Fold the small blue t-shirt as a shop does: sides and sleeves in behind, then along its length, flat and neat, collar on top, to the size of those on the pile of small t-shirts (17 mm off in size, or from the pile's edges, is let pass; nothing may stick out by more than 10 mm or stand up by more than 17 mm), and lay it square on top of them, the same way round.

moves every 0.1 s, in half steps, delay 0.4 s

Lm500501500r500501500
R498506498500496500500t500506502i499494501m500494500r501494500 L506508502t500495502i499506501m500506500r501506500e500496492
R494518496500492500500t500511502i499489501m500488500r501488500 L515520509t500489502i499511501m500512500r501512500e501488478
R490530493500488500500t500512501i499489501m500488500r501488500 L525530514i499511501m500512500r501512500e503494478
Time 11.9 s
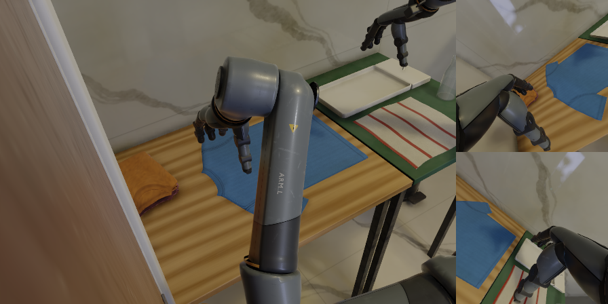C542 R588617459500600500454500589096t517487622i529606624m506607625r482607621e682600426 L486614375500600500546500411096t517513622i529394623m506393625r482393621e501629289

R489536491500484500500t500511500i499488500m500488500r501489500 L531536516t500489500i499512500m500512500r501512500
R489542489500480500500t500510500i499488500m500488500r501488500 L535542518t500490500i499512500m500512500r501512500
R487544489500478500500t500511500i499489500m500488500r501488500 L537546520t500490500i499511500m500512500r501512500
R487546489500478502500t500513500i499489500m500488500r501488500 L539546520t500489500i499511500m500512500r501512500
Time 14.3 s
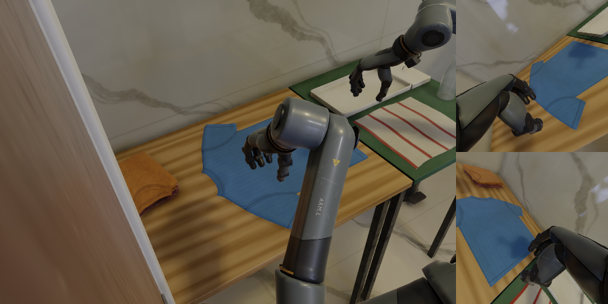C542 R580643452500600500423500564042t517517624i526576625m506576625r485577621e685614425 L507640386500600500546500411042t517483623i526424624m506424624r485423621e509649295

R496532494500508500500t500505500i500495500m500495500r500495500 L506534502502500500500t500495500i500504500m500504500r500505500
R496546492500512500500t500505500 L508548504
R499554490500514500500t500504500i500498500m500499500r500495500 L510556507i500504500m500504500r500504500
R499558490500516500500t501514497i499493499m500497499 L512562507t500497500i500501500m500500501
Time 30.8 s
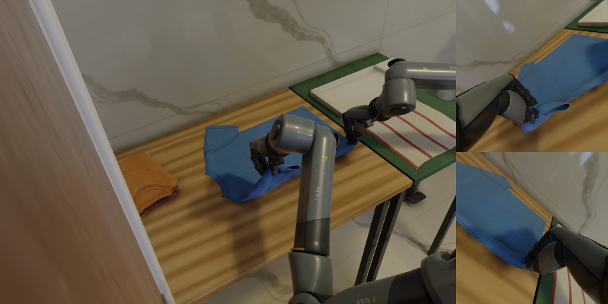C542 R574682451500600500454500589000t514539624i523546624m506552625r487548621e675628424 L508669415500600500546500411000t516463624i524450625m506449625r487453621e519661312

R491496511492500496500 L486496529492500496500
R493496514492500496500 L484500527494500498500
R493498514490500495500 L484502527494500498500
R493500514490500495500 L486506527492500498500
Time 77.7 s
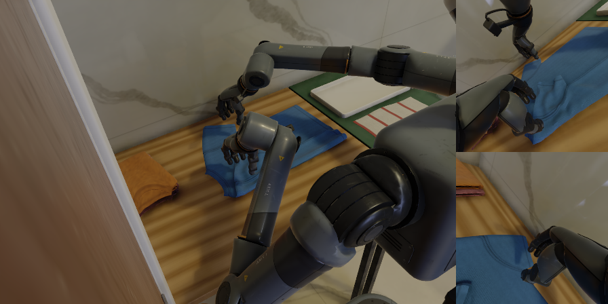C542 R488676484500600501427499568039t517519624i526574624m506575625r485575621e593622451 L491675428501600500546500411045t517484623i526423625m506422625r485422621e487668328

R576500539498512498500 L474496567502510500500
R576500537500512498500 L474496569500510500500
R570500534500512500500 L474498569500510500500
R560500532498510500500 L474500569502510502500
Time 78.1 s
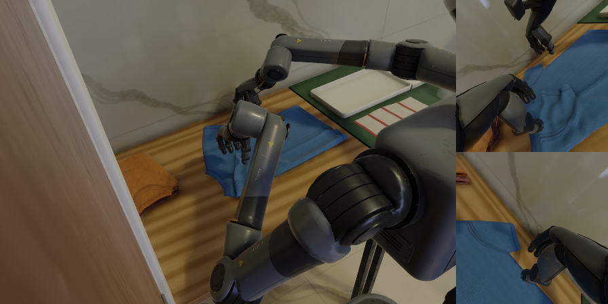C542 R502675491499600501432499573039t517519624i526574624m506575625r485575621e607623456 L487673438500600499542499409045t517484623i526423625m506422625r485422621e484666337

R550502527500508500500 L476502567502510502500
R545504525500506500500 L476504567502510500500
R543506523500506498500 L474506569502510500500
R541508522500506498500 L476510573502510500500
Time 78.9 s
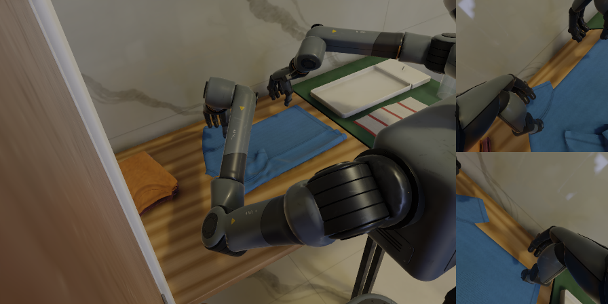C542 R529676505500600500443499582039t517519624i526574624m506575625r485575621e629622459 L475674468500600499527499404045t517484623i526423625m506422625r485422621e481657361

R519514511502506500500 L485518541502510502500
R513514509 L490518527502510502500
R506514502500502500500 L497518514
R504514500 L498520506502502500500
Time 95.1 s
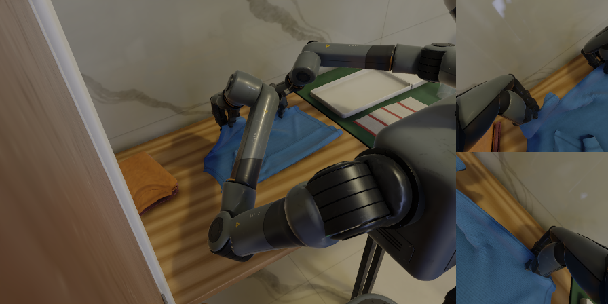C542 R526689502503600496436505577000t517536624i524551625m506551625r487547621e624627458 L482664463495599510549511414000t513463624i523454623m506449626r487453621e484661359

R512482499504508502500
R514484497504508502500
R512482493506506502500
R513484489508504504500
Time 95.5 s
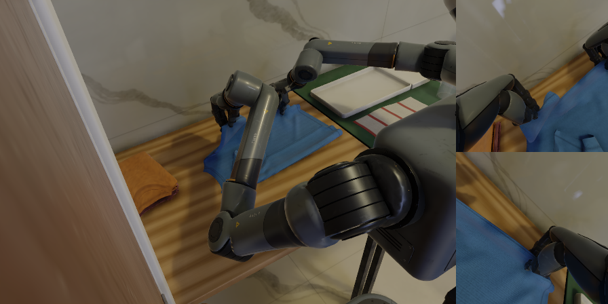C542 R527686504501600498439502579000t517537624i524551625m506551625r487547621e626626458 L482664463495599510549511414000t513463624i523454623m506449626r487453621e484661359

R513488483510504507500
R515492479512504507500t506535483
R515494477512504507500
R515496477510502507500
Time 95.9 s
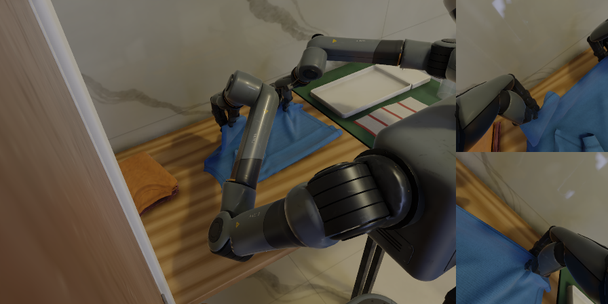C542 R530683503499600502444498583000t516537624i524551625m506551625r487547621e630625458 L482664463495599510549511414000t513463624i523454623m506449626r487453621e484661359

R509498485
hold
R500502500500500500500
hold
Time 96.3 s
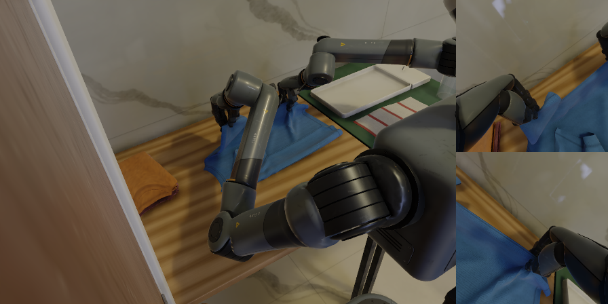C542 R533680499494599510447488584000t515537624i524550625m506551625r487547621e637625458 L482664463495599510549511414000t513463624i523454623m506449626r487453621e484661359

R500500500
hold
hold
hold
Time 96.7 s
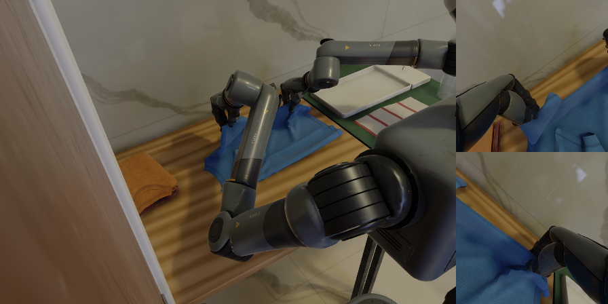C542 R534680497492599513447485584000t515537624i524550625m506551625r487547621e639625457 L482664463495599510549511414000t513463624i523454623m506449626r487453621e484661359

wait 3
Re496476506
Re491446511
Re485430513
Re485436509
Re484438507
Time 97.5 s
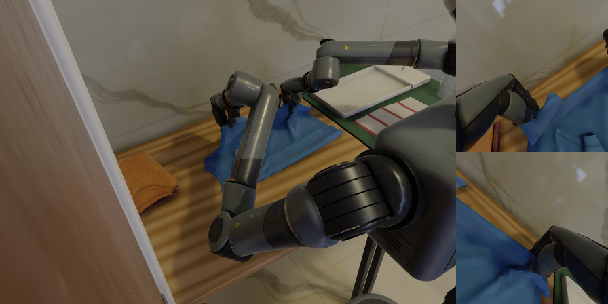C542 R534680497492599513447485584000t515537624i524550625m506551625r487547621e639625457 L482664463495599510549511414000t513463624i523454623m506449626r487453621e484661359

Re476436505
Re476440501
Re468436498
Re468436494
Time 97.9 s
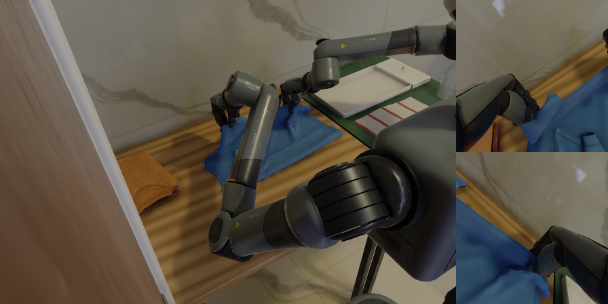C542 R534680497492599513447485584000t515537624i524550625m506551625r487547621e636612460 L482664463495599510549511414000t513463624i523454623m506449626r487453621e484661359

Re464440492
Re463442488
R502500500e457444485
Re455446481 Lt508465484
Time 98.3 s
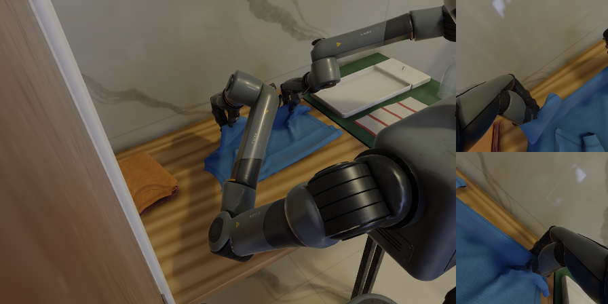C542 R534680497492599513447485584000t515537624i524550625m506551625r487547621e631598460 L482664463495599510549511414000t513463624i523454623m506449626r487453621e484661359

R500498500e451448477
Re449454475 L500500498
R504500496504502500500 L507500488502496502500
R506502492510502505500e494492496 L513504477504494502500
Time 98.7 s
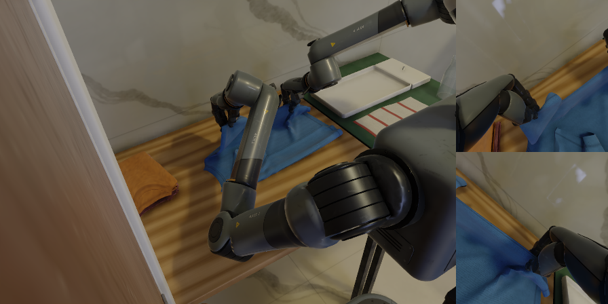C542 R534680497491599512447485584000t515537624i524550625m506551625r487547621e622585458 L482664463495599510549511414000t513463624i523454623m506449626r487453621e484661359

R509504490512500507500 L518506471504492502500
R507502490512498507500 L518508471504492502500
R507504490510500507500 L516512473504492502500
R505504490510500507500 L514514475504492504500
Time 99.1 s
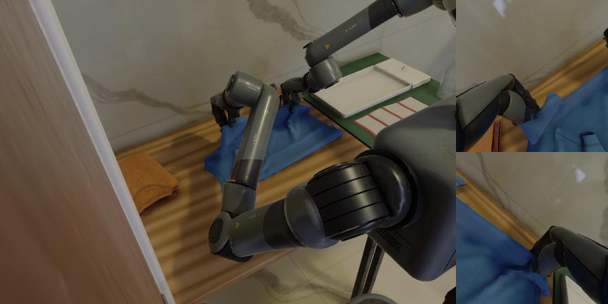C542 R534680497491599514448484584000t515537624i524550625m506551625r487547621e614576453 L483664462494599510550512414000t513463624i523454623m506449626r487453621e484662358

R504504492512500507500 L513516477504492504500
R504504492512500507500 L515516477504492502500
R506504492512500507500 L513518477504490502500
R505506490512500507500 L513520479504490502500
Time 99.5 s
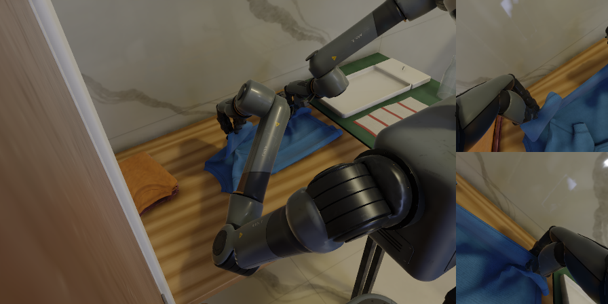C542 R535681495486597522449474582000t515537624i524550625m506551625r487547621e616577454 L486666456492599513555515418000t513463624i523454623m506449626r487453621e486665352

R504508492512500507500e496512504 L511522483504492502500e505506478
R503510490512500507500e480502499 L511522485502492504500
R497520480508500506500e421474475 L509524485502492504500
R503512490510500507500e365446440 L509524487504492502500
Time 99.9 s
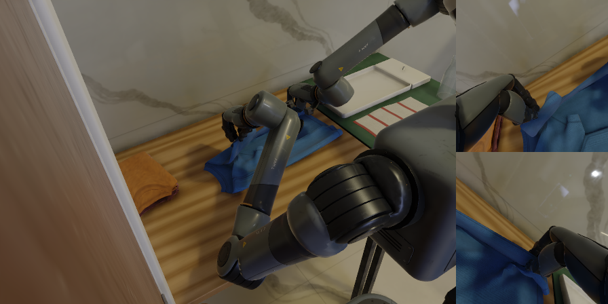C542 R536682494481594530450465579000t515537624i524550625m506551625r487547621e618580456 L489670451488598516560520422000t513462624i523454623m506449626r487453621e488668347

R506494506512500505500e395454444 L503516490
hold
R506498504
hold
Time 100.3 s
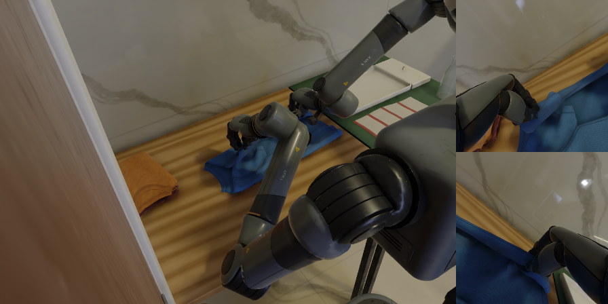C542 R537685491476590536452457576000t515538624i524550625m506551625r487547621e610579454 L492675448484597517564523427000t513462624i523454623m506449626r487453621e490670343

hold
hold
R498498498
L500498498
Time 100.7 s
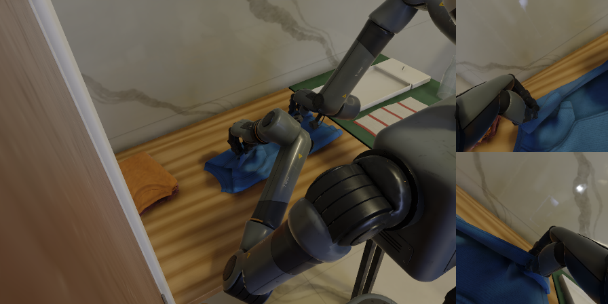C542 R537684492474588541453452574000t515538624i524550625m506551625r487547621e597574447 L492677446484597518566524428000t513462624i523454623m506449626r487453621e491671341

R500500500
L498500500
hold
hold
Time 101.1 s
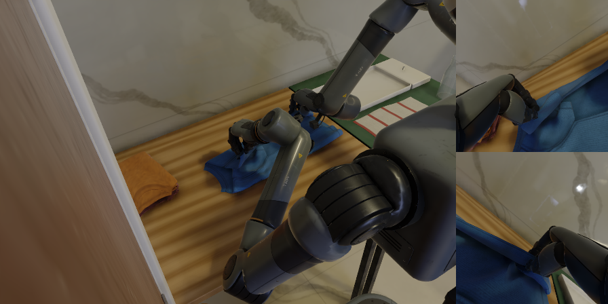C542 R537684492474588541453452574000t515538624i524550625m506551625r487547621e597574447 L492677446484597518565524428000t513462624i523454623m506449626r487453621e491671341

hold
hold
R500500500 L500506500
R500502500 L498512500500498500500
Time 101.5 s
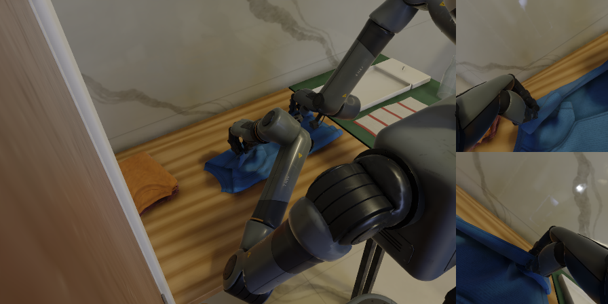C542 R537684492474588541453452574000t515538624i524550625m506551625r487547621e597574447 L492677446484597518565524428000t513462624i523454623m506449626r487453621e491671341

R500504502 L498518500
R500506502 L500520502
R500506502 L498520502
R498504502 L498520500502498500500
R498504502 L498518500
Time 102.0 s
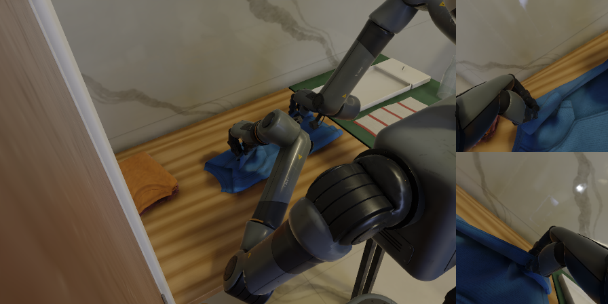C542 R537684492474588541453452574000t515538624i524550625m506551625r487547621e597574447 L492679446484597518566524429000t513462624i523454623m506449626r487453621e491671340

L498514500
hold
L500502500
R500500500
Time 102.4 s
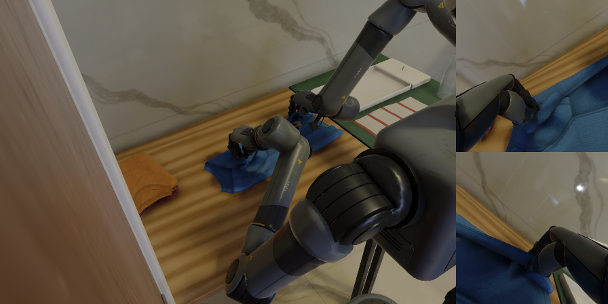C542 R537685492474588541453452574000t515538624i524550625m506551625r487547621e597575447 L491683447483597518567525430000t513462624i523454623m506449626r487453621e492672339

hold
L500500500
hold
R502502500 L502500500
R502502502 L502500502
R502500502
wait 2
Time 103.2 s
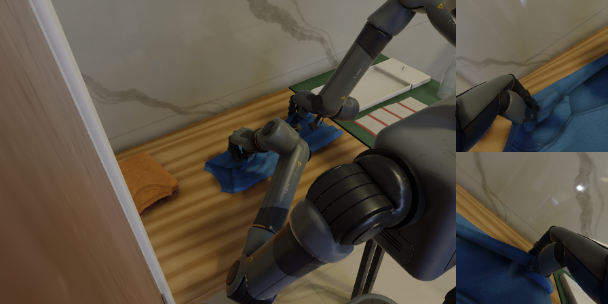C542 R537686492474588541453452574000t515538624i524550625m506551625r487547621e597575447 L491685447483597518567525430000t513462624i523454623m506449626r487453621e492672338

R502500498496500498500t506534484 L500500498498500500500t508466484i499516492r500499500
R502498498494500496500t505525489i499489495m500496497r500505500e514494503 L502500498496500498500t506475489i499508496m500507495r500495500
R502496496492500496500t503505497i501505500m500507499r499514501e520492505 L502498500496500498500t504494497i501493501m500495498r499486501
R502498494492500496500t502491499i501514500m500511500r499516500e518494505 L502498498496500498500t504508500i501484502m500488500r499484500
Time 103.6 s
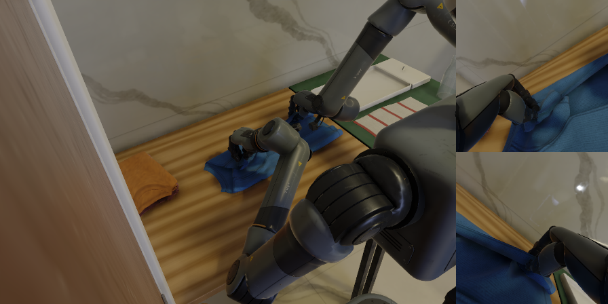C542 R537686493474588541453452574000t515538624i524550625m506551625r487547621e597576448 L491685447483597518567525430000t513462624i523454623m506449626r487453621e492672338

R502498494492500496500t502488500i501516500m500513500r499511500e518494505 Lt504511500i502481501m500488499r499488500
R504498492492500496500t501486501i501514499m500511501r499508499e520494505 L502498496498500496500t503513501i502483500m500490499r499493500
R505496490488500493500t500494501i501506500m500505501e524492505 L504496496494500496500t501506500i501493499m500496499
R507496488485500491500t499499500i500501500m500501500r500503500e528492506 L504496494494502496500t500501500i500499500
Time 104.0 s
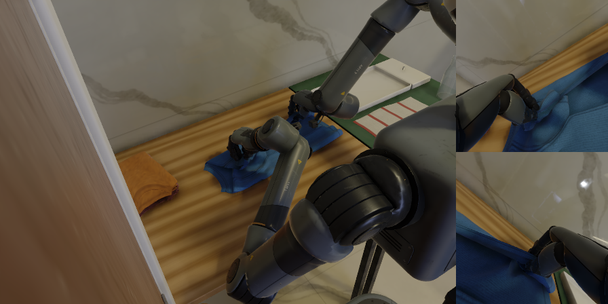C542 R537686492477590537452457576000t516539623i524553625m506555624r487556621e599574448 L492685447485598516567522429000t513462623i524450624m506445625r487444621e492672339

R509496487485500491500e528490504 L504494494494502494500i500502500
R509496485485500491500e526492504 L504494492492502494500
R509496483485500489500i500499500e524492501 L504490492492504496500i500501500
R509496485485500489500e520492501 L504490494494504496500
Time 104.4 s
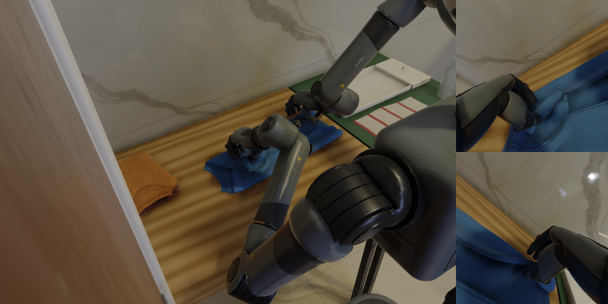C542 R539685490481594530450465579025t517526624i525568625m506567625r486566621e603573449 L493684446487598513567518428023t517473623i525433624m506434624r486435621e492672340

R507496486485500491500e514490499 L504488494494504494500
R507492490487500491500e508486494 L502484494494506496500
R507486490489500491500e508484492 L502482496494506496500
R504478492488500493500e512482493 L500480496494506496500
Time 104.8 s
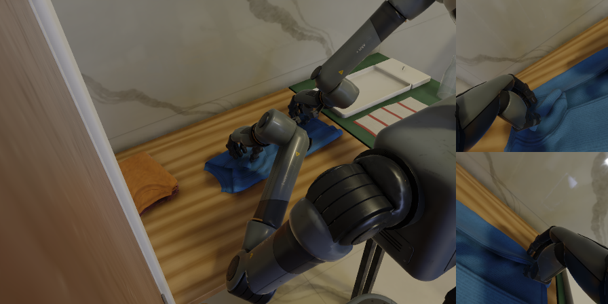C542 R541685486489598519448478583023t516527623i525567625m506566624r486567621e609571450 L494683444492599508566512426021t517472624i525434625m506434625r486435621e492672341

R504472494490500495500e520484495 L500476496494506496500
R504466494490500495500e532488498 L502472498496506496500
R504464494490500493500e536492500 L502468498496506496500
R502464496490500493500e536496502 L500470498494508498500
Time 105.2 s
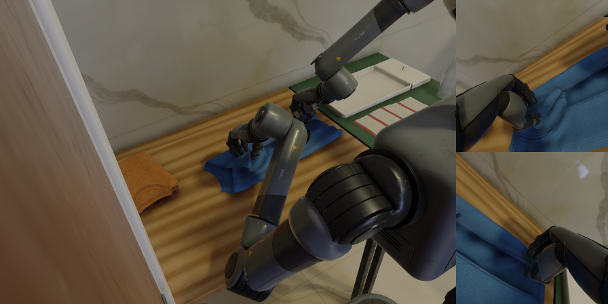C542 R542682483495599509447490584022t516527623i525566625m506566624r486567621e612568449 L494679443496600504564506423021t517472624i525435625m506434625r486435621e492671343

R500476498 L500482500
R500492500 L500494500
hold
hold
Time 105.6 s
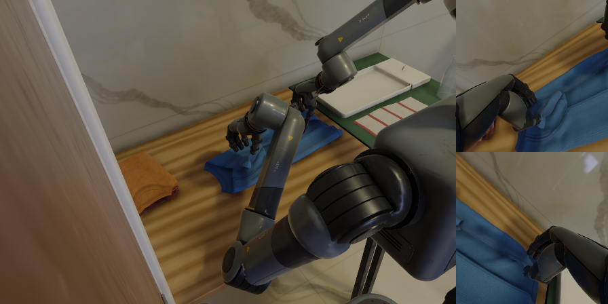C542 R543675482499600502447498585022t516527623i525566625m506566624r486567621e618565449 L495673442499600501560501420021t517472624i525435625m506434625r486435621e490670346

R492500506t500504500i500495500m500496500r500495500 L502500504500514500500t500506500i501494500m500494500r499494500
R485500511e499516510 L505502510500528500500t500511500i501489500m500489500r499490500
R483502511t500504500m500496500e503522512 L503502512502532500500r499490500
R483504513t501503499i500498499m500499500e499520510 L503502510502532500500
R485506511t501511497i499494498m500497499 L506502508500534500500
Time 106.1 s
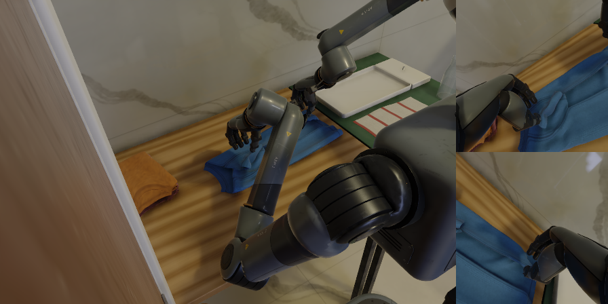C542 R543673482500600500447500585022t516527623i525566625m506566624r486567621e621565449 L495671442500600500559500419021t517472624i525435625m506434625r486435621e490669347

R485504509t500501500i500499500m500499500 L504504508500534500500
R487506509t500506498i500496499m500498499 L502506508502534500500
R487506509502500502500t501511497i499494498m500496499 L504508508502534500500
R490508507t500496502i500503501m500501501 L504508506502532500500
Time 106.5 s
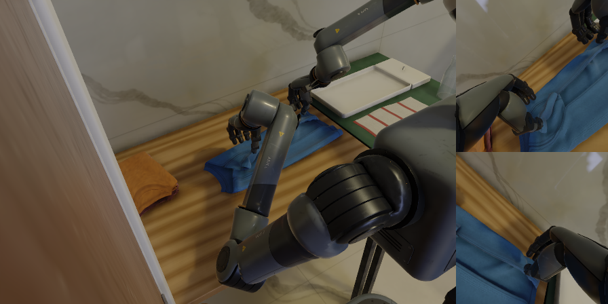C542 R540673484500600500447500585013t517531623i525561624m506562624r486562621e620569451 L496672445500600500539500408042t517482624i526424625m506424625r485424621e487668345

R492508506 L502506506500532500500
R494508504t499491503 L502508504500532500500
R494508504m500501500 L502508504502534498500
R496510504t500499500 L500510502500534498500
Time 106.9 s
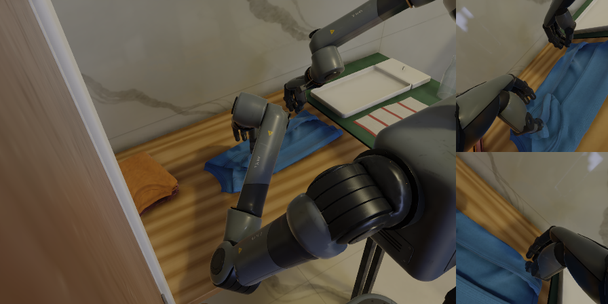C542 R537674486500600501447499585001t517540621i524556623m506559623r486562621e618571452 L496673447499600501513501401043t517483623i526424625m506424625r485423621e485666344

R498510502 L500512502500530500500
R498512500 L500516500500518500500
R500516500 L502520500
R500522500502498500500 L502524500
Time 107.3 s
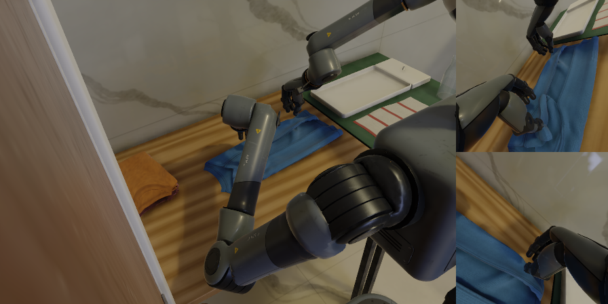C542 R535676487499600501447499585012t517533624i525561625m506561625r486562621e616573452 L497675448500600501487501401043t517483623i526424625m506424625r485423621e482664343

R500524500 L500528500
R500524500 L500530500
R500522500 L500526500
R500520500 L500520500
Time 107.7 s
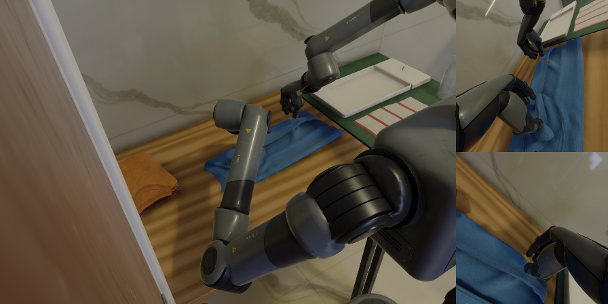C542 R535679488499600501447499585012t517532624i525561625m506561624r486562621e615574453 L497679448500600501473501404043t517483623i526424625m506424625r485423621e481663342

R500518500 L500518498
R500516500 L500514500
R502514500 L500512500
R500512500 L500510500
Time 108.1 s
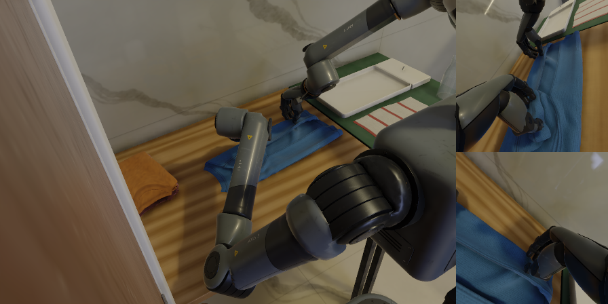C542 R535685488499600502447498585012t517532624i525561625m506561624r486562621e613577454 L497685448501600501473501404043t517483623i526424625m506424625r485423621e482664341

R500510500 L500510500
hold
R500506500 L500504500500500500500
hold
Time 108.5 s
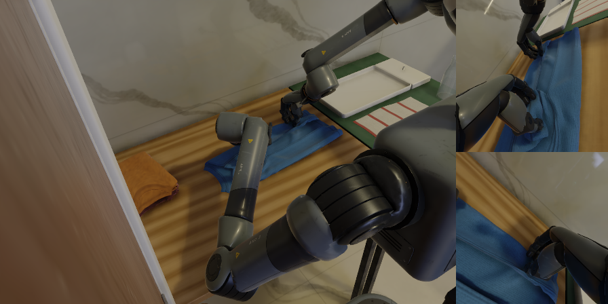C542 R535688488499600502447498585012t517532624i525561625m506561624r486562621e611580454 L497688448501600501473501404043t517483623i526424625m506424625r485423621e483665340

hold
R500496500 L500496500
R500486500m500501501 L500486500
R500476500 L498478500t499500500
R500468500 L500470500
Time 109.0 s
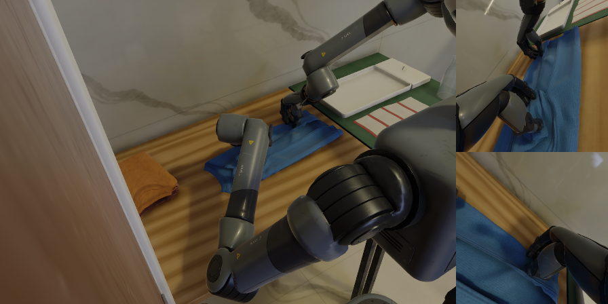C542 R535689488499600502447498585012t517532624i525561625m506561624r486562621e611580454 L497689448500600502473502404043t517483623i526424625m506424624r485423621e483665340

R502466498 L500466500t500499500
R500468498 L500468498t501500500
R500472500 L500472500
R500478500e504484494 L500480500
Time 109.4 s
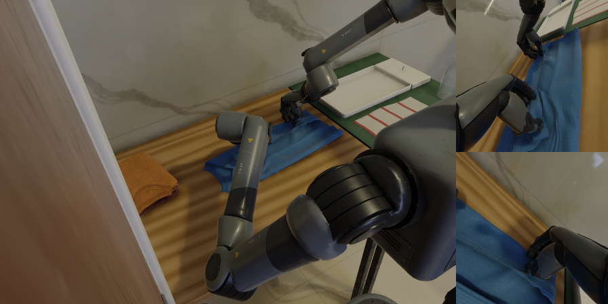C542 R535686488499600502447498585012t517532624i525561625m506562625r486562621e612578454 L497686448500600501473501404043t517483623i526424625m506424625r485423621e482665340

R500486500 L500488500
hold
hold
hold
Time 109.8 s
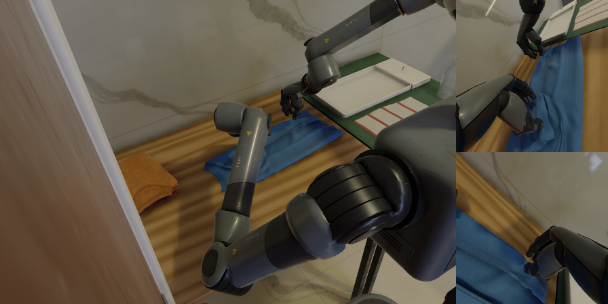C542 R535679488499600502447498585013t517532624i525561625m506562625r486562621e615575453 L497679448500600501473502404043t517483623i526424625m506424625r485423621e481663342

R514490501t500495500i500505500m500504500r500505500 L498496506500508500500t500502500i500498500m500498500r500498500
R528476500t500489500i501510500m500510500r499510500 L495490512500516500500
R540466500498500500500t500485500i501515500m500513500r499513500e558490499 L493484518500522502500
R546462499t500487500i501513500m500513500r499511500e570494500 L491484519498526502500
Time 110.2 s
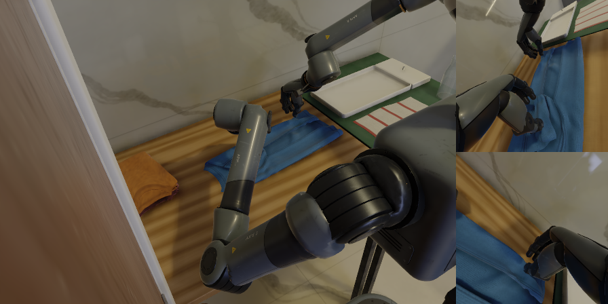C542 R535678488499600502447498585013t517532624i525561625m506562625r486562621e615573452 L497678448500600501473501404043t517483623i526424625m506424625r485423621e481663342

R550462501r499508500 L491484519498526500500
R546462501498500498500 L491484519500526500500
R540464498 L489486515500524502500
R532472498 L491488513500518500500
